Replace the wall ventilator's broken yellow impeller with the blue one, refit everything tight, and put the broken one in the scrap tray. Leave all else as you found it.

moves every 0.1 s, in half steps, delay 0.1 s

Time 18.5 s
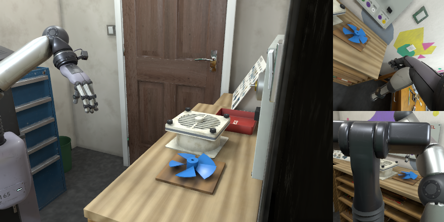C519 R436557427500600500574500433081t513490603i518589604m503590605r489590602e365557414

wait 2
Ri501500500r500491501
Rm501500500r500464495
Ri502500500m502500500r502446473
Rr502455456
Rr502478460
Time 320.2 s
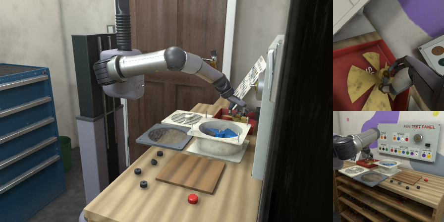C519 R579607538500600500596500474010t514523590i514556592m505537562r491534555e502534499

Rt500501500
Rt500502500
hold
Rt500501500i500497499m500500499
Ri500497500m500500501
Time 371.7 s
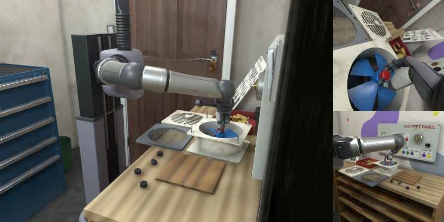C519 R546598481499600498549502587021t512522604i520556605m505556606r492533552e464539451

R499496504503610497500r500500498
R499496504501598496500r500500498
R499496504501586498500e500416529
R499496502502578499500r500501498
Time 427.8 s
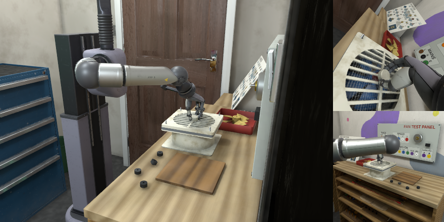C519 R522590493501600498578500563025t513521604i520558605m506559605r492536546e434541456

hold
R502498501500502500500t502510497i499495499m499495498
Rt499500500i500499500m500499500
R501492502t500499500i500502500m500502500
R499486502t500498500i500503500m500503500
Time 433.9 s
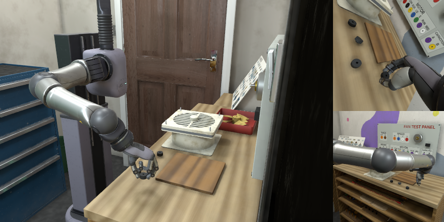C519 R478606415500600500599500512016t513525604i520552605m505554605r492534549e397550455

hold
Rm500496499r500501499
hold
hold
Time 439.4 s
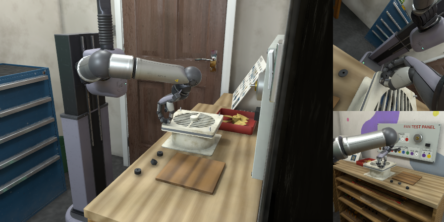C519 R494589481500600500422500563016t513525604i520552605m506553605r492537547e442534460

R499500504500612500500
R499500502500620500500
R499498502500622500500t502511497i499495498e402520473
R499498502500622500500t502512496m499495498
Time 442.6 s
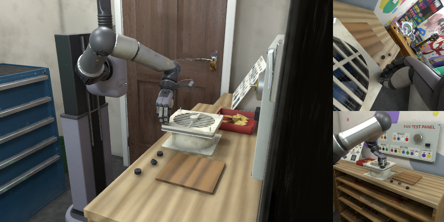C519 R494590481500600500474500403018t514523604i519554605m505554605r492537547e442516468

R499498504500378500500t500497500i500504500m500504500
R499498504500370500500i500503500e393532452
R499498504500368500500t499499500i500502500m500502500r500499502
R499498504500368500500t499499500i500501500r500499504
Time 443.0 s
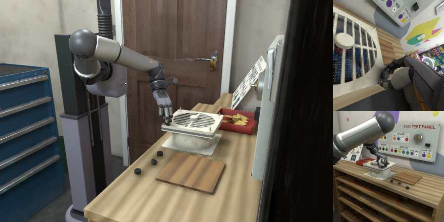C519 R494590481499600501549501413025t514521604i519558605m505558605r492537547e424521460

R499498504498370499500i500501500m500501500r500499504
R499498502498372499500t499499500r500499505
R501500502499378498500r500499504
R502500501501382498500r500499504
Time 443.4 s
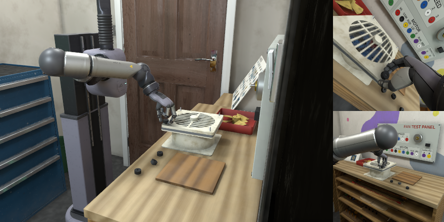C519 R494590482499600500597501474026t513520604i519559605m505559605r492535553e404535455

R502498501501384498500r500499503
R502498501498384499500
R502498501499384498500e526494497
R502498501501384498500
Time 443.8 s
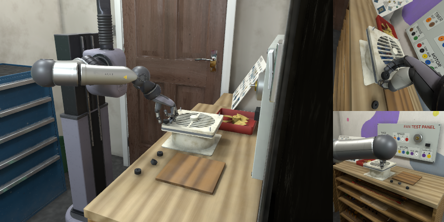C519 R494590481499600500590501543027t513520604i519559605m505559605r492534555e402539455

R501498502501380498500
R501498504501374498500
R503498505502368499500
R503498505502366501500
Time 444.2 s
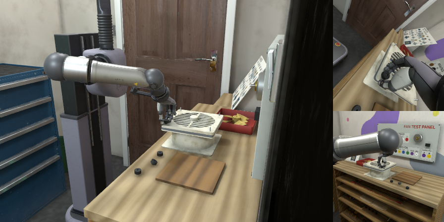C519 R494590481499600499535501594027t513520604i519559605m505559605r492534555e416533455

R503498505502366501500
R501498504500368500500e607492526
R499498504500368500500
R499498502500368500500
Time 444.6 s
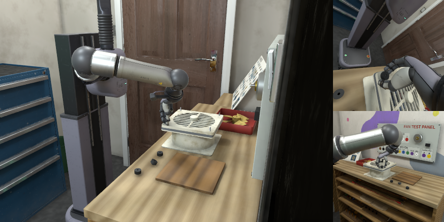C519 R494590481500600499455500589027t513520604i519559605m505559605r492534555e436531459

R499498502502396501500
R499498502502440501500
hold
R498498501
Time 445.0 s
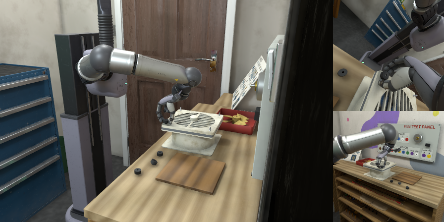C519 R494590481500600501419499559027t513520604i519559605m505559605r492534555e444530463

hold
hold
hold
Rt500505500i500496500m500495500
R499498502498502499500
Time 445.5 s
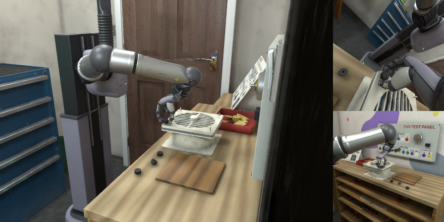C519 R494590482500600501419500559026t513520604i519559605m505559605r492534555e444530463

R499498502498504499500m500495500
R499500502500510500500t500499500i500496500m500495500
R498500501500544500500t500499500i500496500
R498500501500584500500t500501500i500498501m500499500
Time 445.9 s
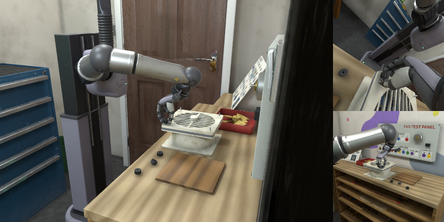C519 R494590482500600500422500563019t513522605i520554605m505553606r492534555e443530462

R499498502500612500500t500507498i500499499m500498498r500500499
R499498502500622500500t501512497i500497498m500495497r500500497
R499498502500624500500t501515496i499495498m500493497e400516470
R499498502500624500500t502513496m500492497
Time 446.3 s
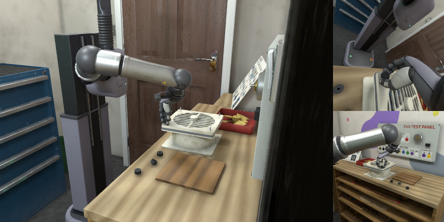C519 R494590481500600499478501598016t512525604i520553605m505553605r492534554e428531457

R499496502500622500500r500500498
R499498504500622500500i499494498r500500498
R499498504501622498500t502511497m499491497r500500498
R499496502501620498500r500500498e415538499
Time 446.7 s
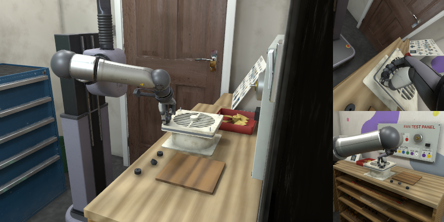C519 R494590481499600499552501585015t512526604i520553605m505553605r492534551e410535454

R501496502501616498500
R501498502501612498500r500500498
R501498502501610498500
R499496502500610500500
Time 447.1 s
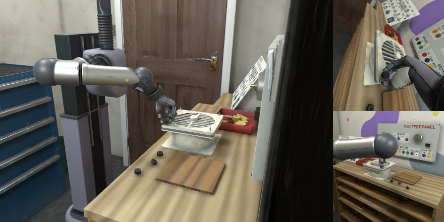C519 R494590481499600500595501531015t513525604i520553605m505553605r492534549e401540455

R499496502500612500500r500501499
R499498502498616499500
R500496500498620499500e583418515
R500496500498624499500
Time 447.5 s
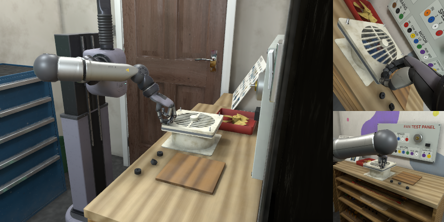C519 R494590482499600501593501463015t513525604i520553605m504553606r492535548e408530456

R500496500498624499500r500501499
R502496501498624499500
R500496500498624499500e620452548
R499496502498624499500t500513496m500494497
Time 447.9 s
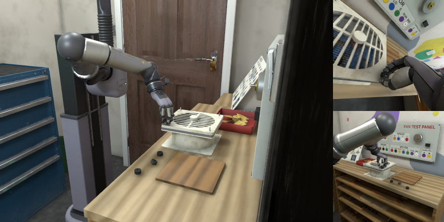C519 R494590481500600501541501409015t514525604i520552605m505552605r492536547e429517463

R499498502498624499500e593488540
R499496502498616499500
R499496502498582499500
hold
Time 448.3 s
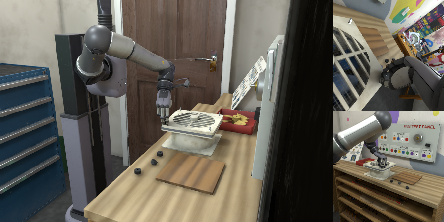C519 R494590481500600500469500405015t513525604i519552605m505552605r492536547e444515469

R499496504500512500500t500511497i500497499
Rt500508498m501495498
hold
R499496502500498500500t500506498i499498499m500496498
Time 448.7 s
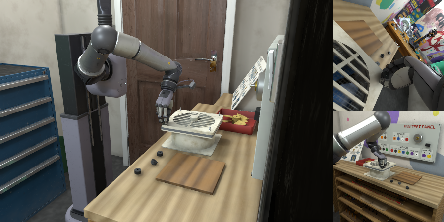C519 R494590481500600500459500409015t513525604i520553605m505553605r492536547e445515470

R499498502500490500500t500502500i500499500m499498500
R499498502500474500500t500499500i500501500m499500500e486502492
R499498502500438500500t500498500i500502500m500502500
R499498502500402500500t500497500i500503500m500503500e436504468
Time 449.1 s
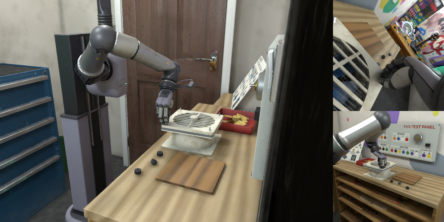C519 R494590481500600500474500403018t513523605i520554605m505554606r492536547e442515468

R499498502500378500500t500496500i500504500m500504500
R499498504500370500500i500502500
R499498504500368500500i500502500m500503500r500499502e378552447
R499498504500368500500r500499504
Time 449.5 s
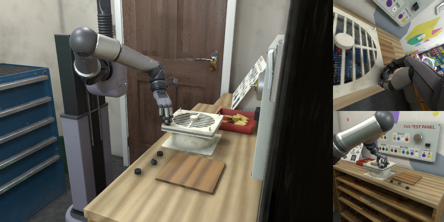C519 R494590481499600501549501413025t513520605i520557605m505558606r492536547e425519461

R499498502501370498500i500502501r500498505
R499498502499372498500r500499505
R499500504499376498500i500501500r500499504
R501500502498380499500r500500503
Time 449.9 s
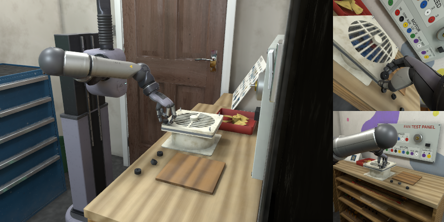C519 R494590482499600501597501474027t513519605i520559606m505559606r492534553e404535455

R502498501498384499500r500500502
R502498501501386498500
R502498501501386498500
R502498501501386498500
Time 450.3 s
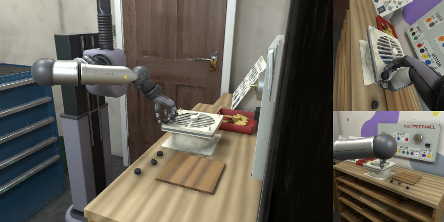C519 R494590481499600500590501543027t513519605i520559605m505559606r492534555e402538455

R501498502501380498500
R503498505501374498500e589474500
R503498505502368499500
R503498505502366499500
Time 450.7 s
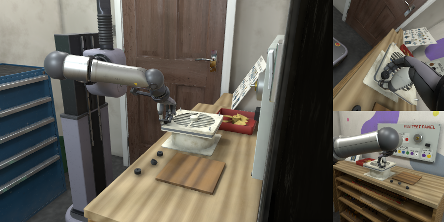C519 R494590481499600499535501594027t513519605i520559605m505559606r492534555e416533455

R501498504502366499500
R501498504500366500500
R499498504500366500500
R499498502500368500500
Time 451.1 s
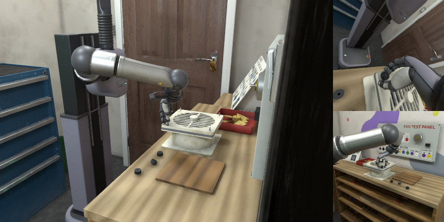C519 R494590481500600500455500589027t513519605i520559605m505559606r492534555e436529459

R499498502500396500500e563496528
R499498502500440500500
hold
hold
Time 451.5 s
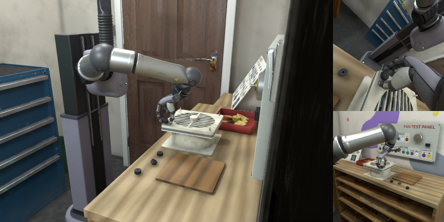C519 R494590481500600500419500559027t513519605i520559605m505559606r492534555e444529463

hold
Rt500501500m501498499
R499498504500502500500t500505500i500496500m501494499
hold
R499498502500504500500t500505500i500496500m500495500
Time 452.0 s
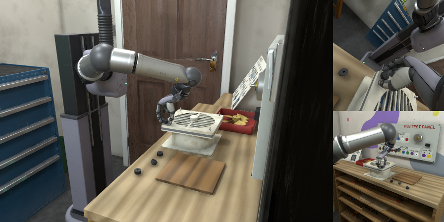C519 R494590481500600500419500559021t513522605i520556605m506554605r492534555e444529463

R499500502500512500500t500505500i500496500m500496500
R499500502500546500500t500499500i500496500m500501500
R499500502500584500500t500503499i499500500m500498499
R499500502500612500500t501509497i499499499m499496498r500500499
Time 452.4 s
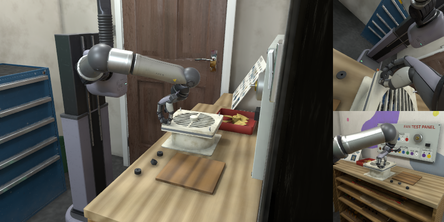C519 R494590482500600500436500577018t513523605i520553605m506554605r492534555e440529461

R499498502500622500500t501511497i499497499m499494498r500500497e412514467
R499496502500622500500
R499496502500622500500t501508498i500496499
R499498502500624500500t501509498i500496499r500500498
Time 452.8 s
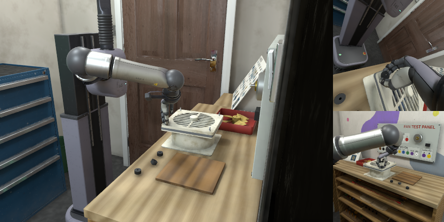C519 R494590481500600499507501600016t512525604i520554605m505553605r492534552e424531456

R499498502500624500500r500500498
R499498502500622500500t501510497i499495498m500494497r500500498
R501496502501620498500t501511497i499494498m500493497r500500498e415536499
R501496504501616498500t501512497m500492497r500500498
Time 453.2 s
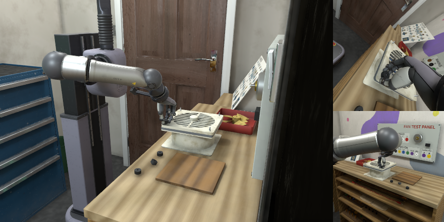C519 R494590481499600499574501568015t512526604i520553605m505553605r492534550e406535455

R501496502501612498500r500501498
R501496502501608498500r500501498
R501496502501608498500
R501496502501612498500e522464502
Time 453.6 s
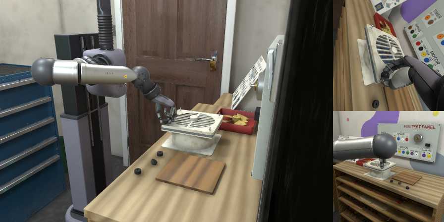C519 R494590481499600500600501506015t512526604i520553605m505553605r492535548e401538455

R502498501501616498500t502512496r500501499
R502498501500620500500
R502496501498624499500
R502496501498626499500
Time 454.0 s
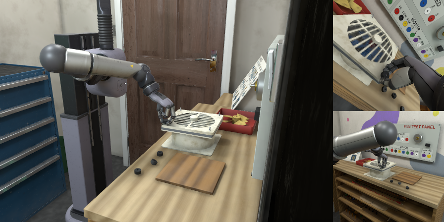C519 R494590481499600501579501438015t512526604i520553605m505553605r492536547e414524458

R502496501499626498500e622434546
R502496501499624498500
R501498502499624498500
R499496502498624499500e594488543
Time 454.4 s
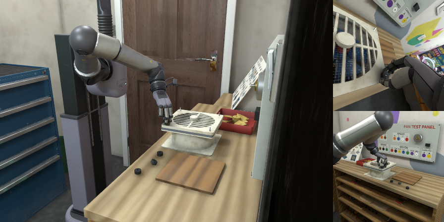C519 R494590481500600500513500401015t512525604i520553605m505552605r492536547e435514466

R499496504498616499500
R499496504500580500500
R499496504500540500500
Rt502510497i499496499m500494498
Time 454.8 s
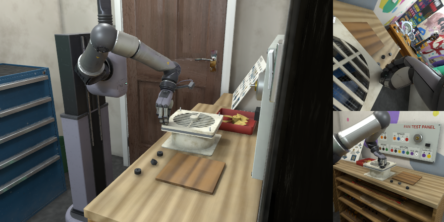C519 R494590481500600500460500408015t512525604i520553605m505553605r492536547e445514471

Rt501508498i499497499m500495498
hold
hold
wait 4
R499496504500490500500t500504499i500498500m500497499
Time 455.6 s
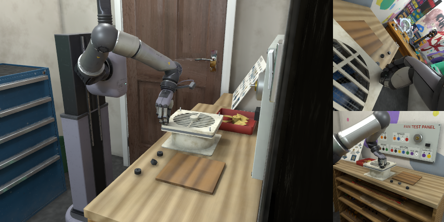C519 R494590481500600500459500409016t513525604i520553605m505553605r492536547e445514471

R499496504500476500500t500501500i500499500m500499500
R499496504500438500500t500498500i500501500m500502500e464500482
R499496502500402500500t500497500i500503500m500503500
R499496502500378500500t500496500i500504500m500504500e409514454
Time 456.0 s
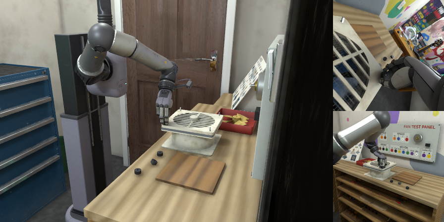C519 R494590481499600500491500400019t513523605i520555605m505555606r492536547e439514468

R499498502500370500500t500496500i500504500m500504500
R499498504500368500500i500502500r500499502
R499500504501368498500r500499504
R499498504501370498500r500499504e371594458
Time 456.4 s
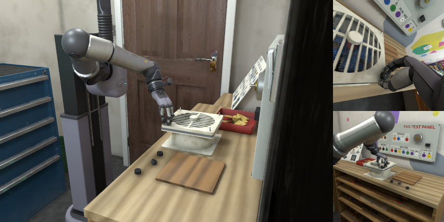C519 R494590481499600501566501425027t513520605i520559605m505559606r492535549e418520459

R499498504498372499500r500499505
R501498502498376499500r500499505
R501500502499380498500i500501500
R502500501501384498500
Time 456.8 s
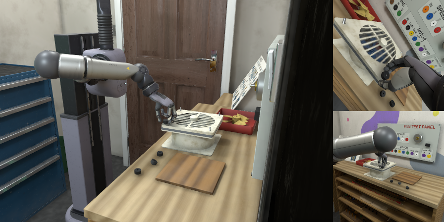C519 R494590482499600501600501492027t513519605i520559605m505559606r492534554e402536455

R502498501501386498500
R502498501499386498500e526494497
R502498501499382498500
R501498502500376500500
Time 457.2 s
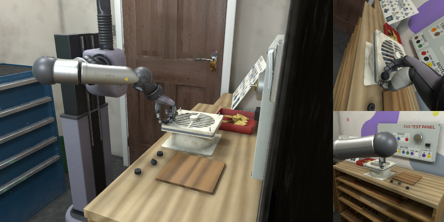C519 R494590481499600499581501559027t513519605i520559605m505559606r492534555e404537455

R501498502501372498500
R503496505502368499500
R503498505502366499500e611484512
R503498505502366501500
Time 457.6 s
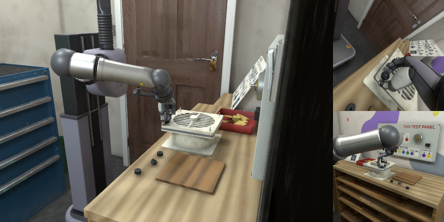C519 R494590481500600499514501599027t513519605i520559605m505559606r492534555e422531456

R501498504502366501500
R499498504500366500500
R499498504500368500500
R499498502500400500500
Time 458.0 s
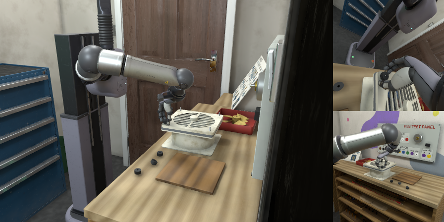C519 R494590481500600500436500577027t513519605i520559605m505559606r492534555e440529461

R499498502502444501500
R498498501500480500500
R498498501
hold
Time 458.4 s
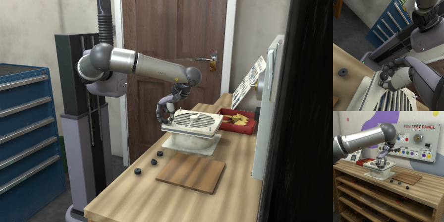C519 R494590481500600500419500559027t513519605i520559605m505559606r492534555e444529463

hold
hold
R499500502
hold
hold
R499500502
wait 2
Rt500502500i500498500m500497499
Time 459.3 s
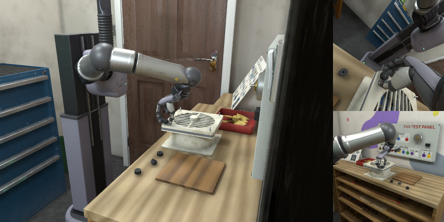C519 R494590481500600500419500559027t513519605i520559605m505559606r492534555e444529463

R499498502500502500500t500505500i500495500m500494499
R499498502500504500500t500505500
R499500502500512500500t500505500i500495500m500495500
R499500502500546500500t500499500i500495500m500496500
R499500502500584500500t500505498i499498499m500499499
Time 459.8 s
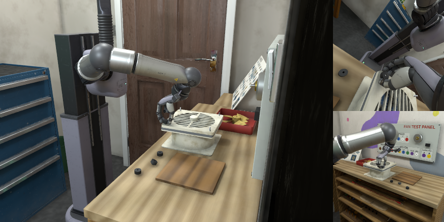C519 R494590481500600500423500563018t513523605i520554605m505553605r492534555e443529462

R498498501500612500500t501511497i499497499m500497498r500500498e426512467
R499498502500620500500t502515495i499496498m500496497
R499496504500622500500m500495498r500500497
R499496504500624500500t503513497i499495499m499494498
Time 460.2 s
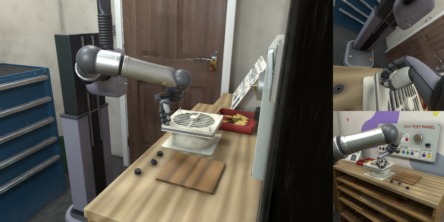C519 R494590481500600500478500598015t512525604i520553605m505553604r492534553e429530457

R499496504500624500500r500500498
R499496504500624500500r500500498e393528489
R499498504501622498500i499494498r500500498
R499498504501620498500
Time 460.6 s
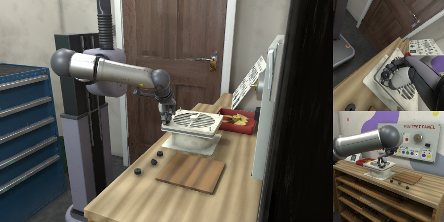C519 R494590481499600499553501585015t512526604i520553605m504553605r492534551e410534455

R501496504501616498500m500493497r500500498
R501496504501610498500
R501496504501608498500e479514502
R501498504500608500500t502512496r500501499
